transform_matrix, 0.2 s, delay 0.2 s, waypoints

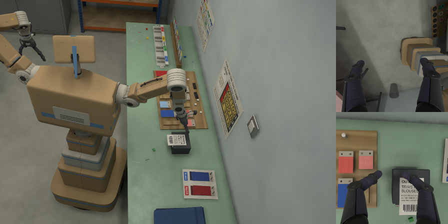R 102 -625 121, 8 -40 -91, -97 -24 2, 45, tips 0 -31 146, 0 30 146. L 289 413 235, 0 0 -100, 0 -100 0, 126, tips 0 75 146, 0 -74 147. Base. Camera -915 -454 1528, 62 -2 -79, 16 -98 15
right matrix: 0.230 -0.970 0.083 0.102 -0.883 -0.244 -0.401 -0.625 0.409 0.019 -0.912 0.121; gripper: 0.045; thumb: 0.000 -0.031 0.146; index: 0.000 0.030 0.146
left matrix: 1.000 0.001 -0.001 0.289 0.001 -1.000 0.001 0.413 -0.001 -0.001 -1.000 0.235; gripper: 0.126; thumb: 0.000 0.075 0.146; index: 0.000 -0.074 0.147
base: 0.000 0.000 0.000

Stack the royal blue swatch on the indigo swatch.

right matrix: 0.224 -0.971 0.080 0.187 -0.877 -0.237 -0.419 -0.575 0.426 0.023 -0.904 0.120; thumb: 0.000 -0.032 0.146; index: 0.000 0.031 0.146
left matrix: 1.000 0.001 -0.001 0.289 0.001 -1.000 0.000 0.413 -0.001 0.000 -1.000 0.235
